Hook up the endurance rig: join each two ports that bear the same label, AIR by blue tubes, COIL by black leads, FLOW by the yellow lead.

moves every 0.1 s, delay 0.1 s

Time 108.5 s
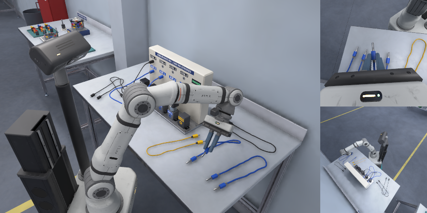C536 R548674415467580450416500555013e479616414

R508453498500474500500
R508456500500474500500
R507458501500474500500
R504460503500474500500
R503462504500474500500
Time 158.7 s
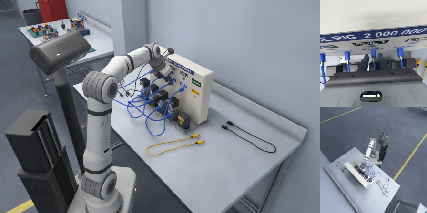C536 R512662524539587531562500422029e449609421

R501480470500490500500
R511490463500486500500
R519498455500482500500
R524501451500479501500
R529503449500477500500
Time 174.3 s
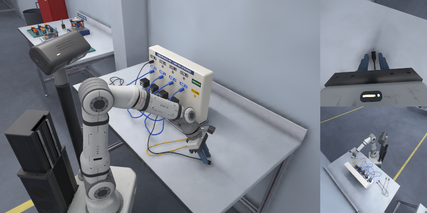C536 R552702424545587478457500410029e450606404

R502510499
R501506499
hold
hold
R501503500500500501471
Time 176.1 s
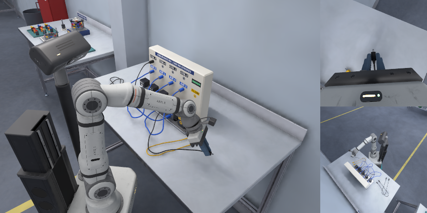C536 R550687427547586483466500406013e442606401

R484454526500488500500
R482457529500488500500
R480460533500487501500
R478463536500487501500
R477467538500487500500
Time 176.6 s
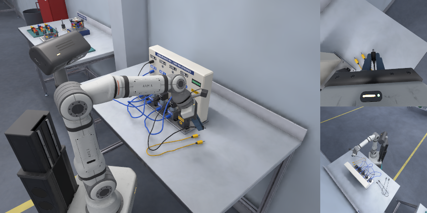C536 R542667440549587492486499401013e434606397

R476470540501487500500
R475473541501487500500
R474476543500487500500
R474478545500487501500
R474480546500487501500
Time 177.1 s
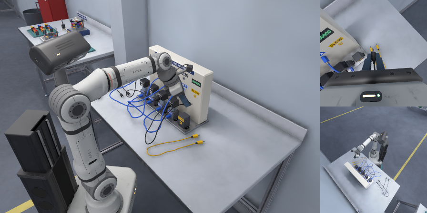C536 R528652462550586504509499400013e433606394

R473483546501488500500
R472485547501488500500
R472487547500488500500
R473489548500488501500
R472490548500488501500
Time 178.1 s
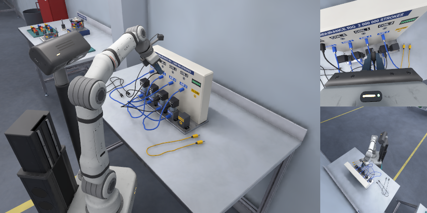C536 R498640514543587525552499414013e443607412

R489514551500491500500
R495519548501492500500
R500519538501495501500
R503515527501497500500
R504510515
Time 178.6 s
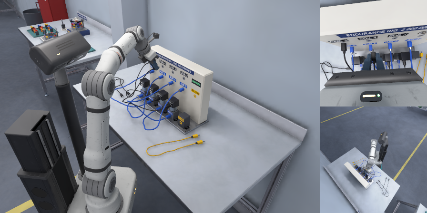C536 R495648535540587530561500420013e446610427

R502505508500499500500
R501501503
R502500502
hold
hold
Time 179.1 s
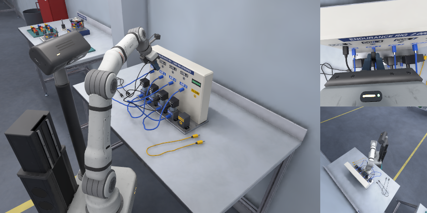C536 R496650538539587530562500421013e448612431

hold
hold
R502500501
R504500502
R505500503
R505499504
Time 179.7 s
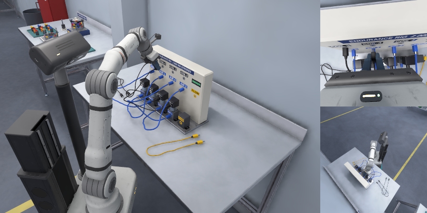C536 R497650539539587530562500421013e448612433

R505500504
R505500504
R505500503
R504499503
R504500502
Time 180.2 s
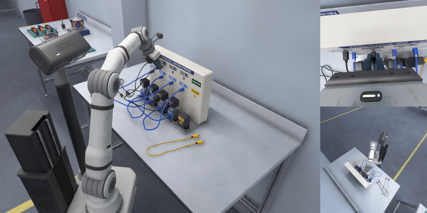C536 R499650541539587530562500421013e450613435

hold
hold
R506500504
R510500507
R512500508
R513500509
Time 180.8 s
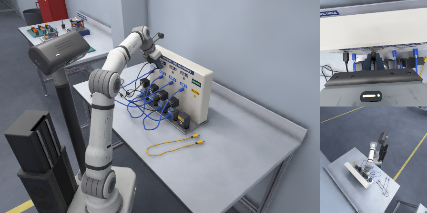C536 R500649541538588529562500421013e450614437

R512500509
R513500510
hold
R513500509
R508500506
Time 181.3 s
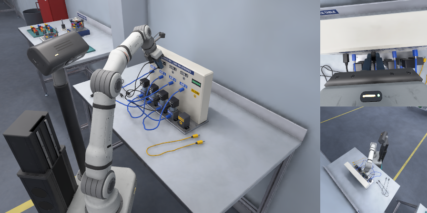C536 R501649542537589528562499421013e451615439

R504500502
R502500501
R501500500502500498500
hold
hold
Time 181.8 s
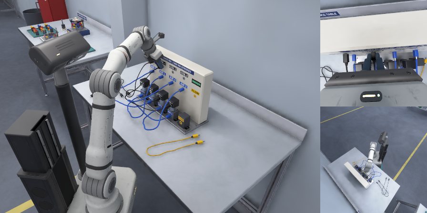C536 R501650542539587531562500421013e450614436

R500500500500500500516
hold
hold
R499498499
R496490496
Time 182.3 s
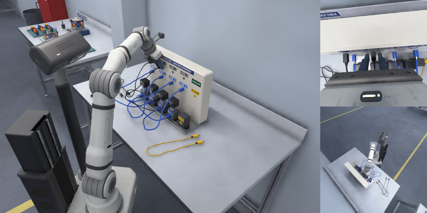C536 R501650542539587531562500421029e450614436

R492482492501501500500
R492478485
R496480478500502500500
R507494468500504500500
R517510459500505500500
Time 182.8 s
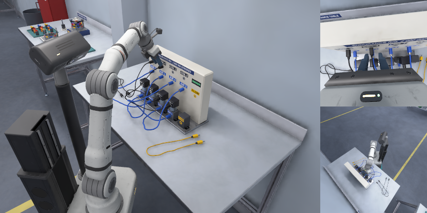C536 R498641534540587530560500420029e448610428

R526520451500505500500
R530524446500506500500
R531526445499506500500
R530526444499506500500
R531526444500506500500
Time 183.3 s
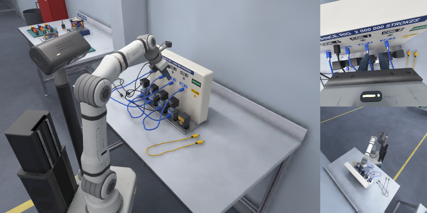C536 R511651511542587527553501415029e445607412

R531527444500506500500
R530528445499507500500
R529530447499507500500
R529535450500507500500
R527541454500507500500
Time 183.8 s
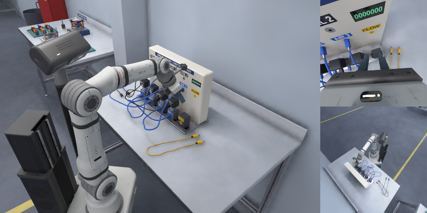C536 R528667480545587522542501409029e438606399

R523545462499506499500
R518545471499506499500
R512537482500505500500
R507527491500503500500
R503515497
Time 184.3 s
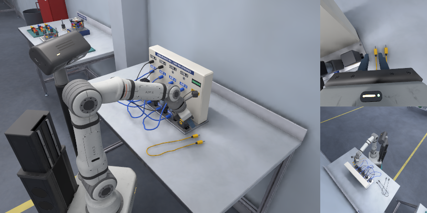C536 R538689464547587517532501405029e441606401

R502506500
R502501501
hold
R500500500
hold
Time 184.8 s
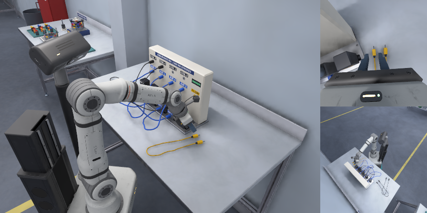C536 R539692464548586517532501405029e442606402

R500502500
R503510501
R507519502499501500500
R508522502
R507521502
R505516501
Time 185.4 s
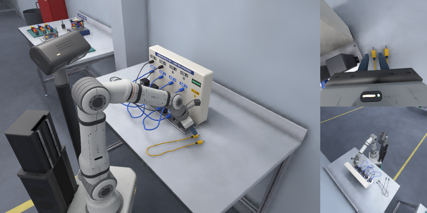C536 R541698464548587515531500405029e446606405

R503513501
R502511501
R502510501
R501507501
R500502500
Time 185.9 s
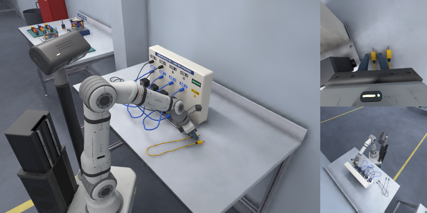C536 R543705465548587515531500405029e451607408

hold
R500502500500500501471
hold
hold
hold
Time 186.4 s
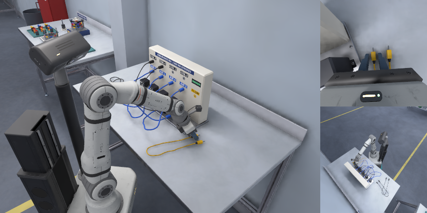C536 R543705465547587516531500405022e451607408

hold
hold
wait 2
R500493500499499500500
R499483500499497500500
R491472499500494500500
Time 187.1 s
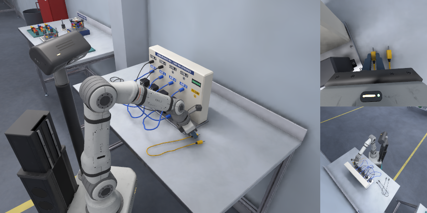C536 R543702465547587516533500406013e449607407

R481469498500490500500
R468475498500485500500
R458486501500483501500
R456498509500484501500
R462506517500488501500
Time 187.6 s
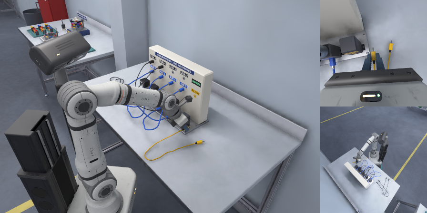C536 R529692465542587526553500415013e437606398

R473510521500492501500
R483510520500496500500
R491507514500498500500
R496504508
R500501503
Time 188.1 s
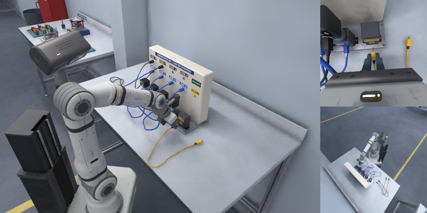C536 R518696474539587530561500421013e436606396

R501500502
hold
hold
hold
R504499502
R508499504
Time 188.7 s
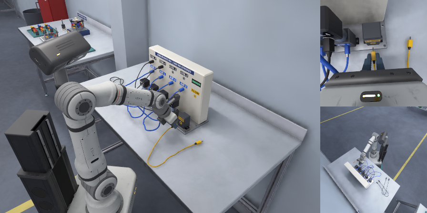C536 R518696475539587530561500421013e436606397

R510499506
R510500507
R510500508
R511499508
R511499508
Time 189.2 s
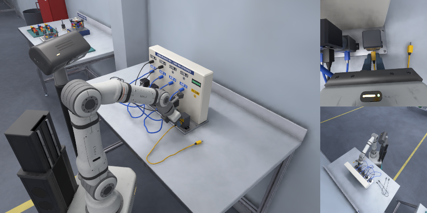C536 R523696478538588529561500421013e440606401

R512499509
R512499508
R512499509
hold
R512499508
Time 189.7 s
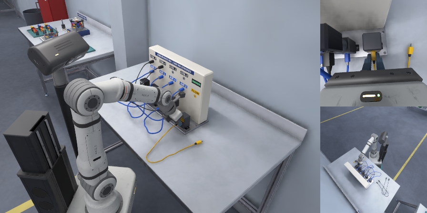C536 R523696478537588528562500421013e442606403

R507499505
R503499501
R501499500
R499499499
R499499498
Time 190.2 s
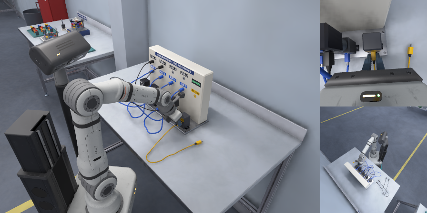C536 R523696478539587530561500421013e441606401

hold
hold
R500499500
hold
hold
hold
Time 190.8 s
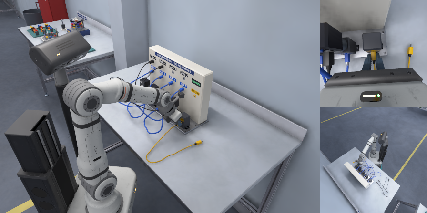C536 R523696478539587530561500421013e441606401

R500500500
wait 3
R500499499500500500516
R499499498
R499498498
R498497498
R496491495
R492483492501501500500
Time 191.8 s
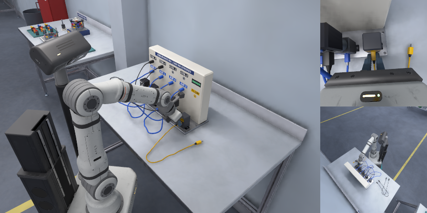C536 R523696478539587530562500421013e440606401

R490471486501502500500
R494470481500503499500
R510482478499504500500
R523490471500506500500
R535496465500508500500
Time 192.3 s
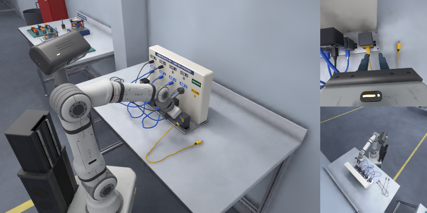C536 R523685469540587529558500418029e433606394

R540500463500509500500
R536504466500509499500
R528509473500508499500
R517514483500506499500
R508516491500504500500
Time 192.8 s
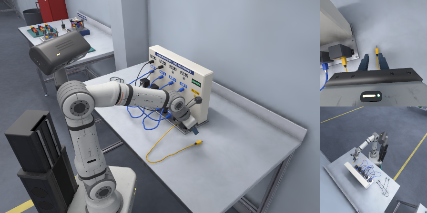C536 R540687453544587523545501411029e436606398

R503511497
R502505500
hold
hold
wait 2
R503510502
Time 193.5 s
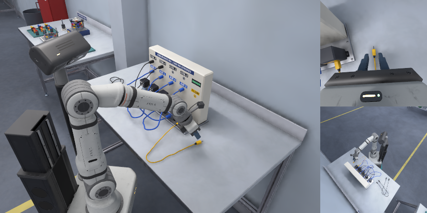C536 R542691452545587522543501410029e439606399

R506520503499500499500
R507525503
R506522503
R504517502
R503513501
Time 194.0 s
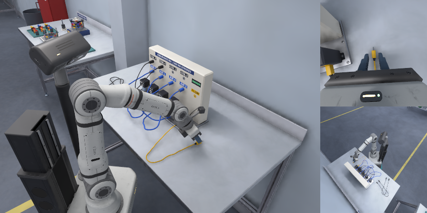C536 R544700453546586521543499410029e444606402

R502511501
R502510501
R502507501
hold
hold
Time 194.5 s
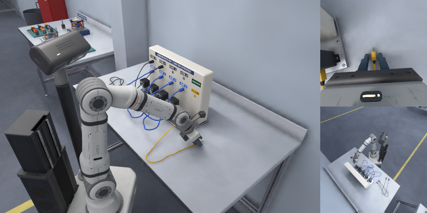C536 R546705454546586521543499410029e448606404

R500502500500500501471
hold
hold
hold
hold
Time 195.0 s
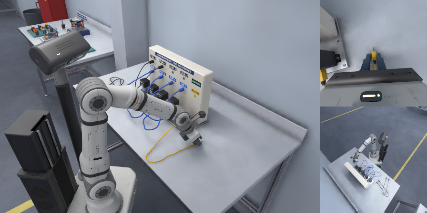C536 R546705454545586522543500410014e448606404

hold
hold
hold
R500492499
R500480501499499500500
R498466508499497500500
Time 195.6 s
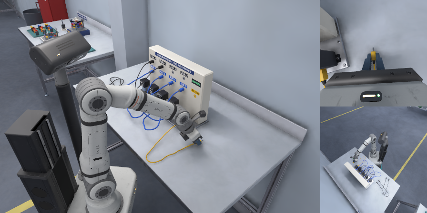C536 R546702454545587522543500410013e447606403

R495458517500496500500
R492458527500495500500
R489462535500493500500
R487465540500493500500
R487466541501493500500
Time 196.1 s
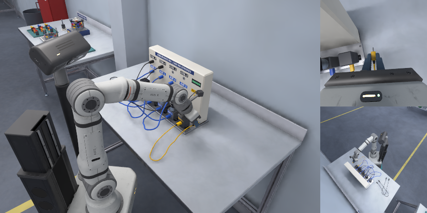C536 R541681468543587525552499415013e442606402

R487467541500493500500
R488469538500493501500
R490473531500494501500
R492479522501496500500
R495488513
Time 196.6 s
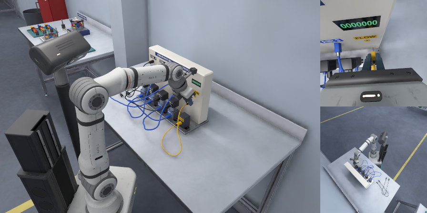C536 R535667485540587529560499420013e444606404

R498494506500499500500
R501497502
R502499501
R501500501
hold
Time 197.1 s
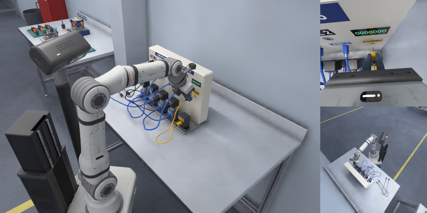C536 R535665488539587530561499421013e445606406

hold
hold
hold
hold
hold
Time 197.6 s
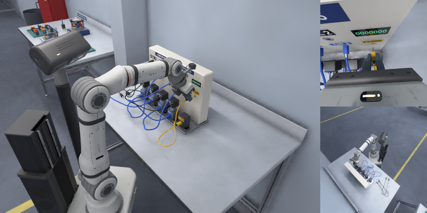C536 R535665488539587530561499421013e445606406

R503500502
R507499504
R509500506
R510500507
R510500508
